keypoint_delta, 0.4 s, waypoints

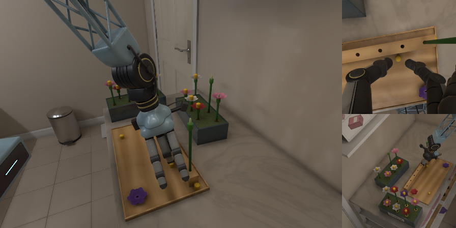R -25 403 442, 26 97 1, 13 -3 -99, 27, tips 0 -26 176, 30 123 158, 0 24 178, -30 125 157. Camera 479, -3 51 86, 100 5 0

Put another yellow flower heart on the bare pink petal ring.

R501512499498501506503500497t500500501i500501499m500500501r500500500
